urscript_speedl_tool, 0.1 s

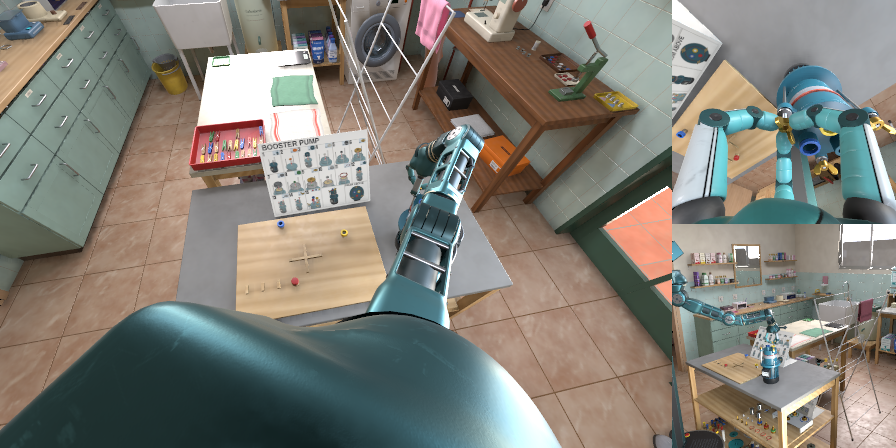R 261 626 537, 0 100 0, 48 0 -88, 13, tips 0 -14 136, 14 8 136, -12 7 136. Base. Head 34 57. Camera 899, 0 84 54, 100 0 0

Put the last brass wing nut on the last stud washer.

speedl(in_tool([0.007, 0.006, 0.028, 0.00, 0.00, 0.00]), a=5)
rq_move(255)
set_thumb([0.000, 0.000, 0.000])
set_index([0.000, 0.000, 0.000])
set_middle([0.003, 0.008, -0.015])
set_base([0.000, 0.000, 0.00])
set_head([0.00, 0.00])
